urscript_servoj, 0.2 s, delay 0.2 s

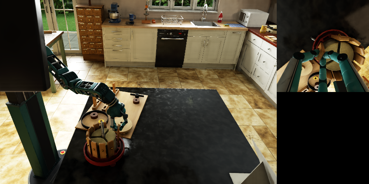R joints 22 56 48 22 -70 133, 677 -222 194, 4 -13 -99, -94 -35 1, 5, tips 0 -19 153, 6 3 149, -6 3 148. Torso joints 842. Base. Camera 977 -1010 952, -19 83 -53, 97 24 2
servoj([0.3927, 0.9757, 0.8386, 0.3877, -1.2281, 2.3185])
rq_move(246)
set_thumb([0.000, -0.019, 0.153])
set_index([0.006, 0.003, 0.149])
set_middle([-0.006, 0.003, 0.148])
set_torso([0.842])
set_base([0.000, 0.000, 0.0000])

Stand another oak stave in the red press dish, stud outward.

servoj([0.3916, 0.9631, 0.8582, 0.3801, -1.2245, 2.3261])
rq_move(219)
set_thumb([0.000, 0.013, 0.133])
set_index([-0.020, -0.012, 0.125])
set_middle([0.018, -0.010, 0.127])
set_base([0.000, 0.000, -0.0002])
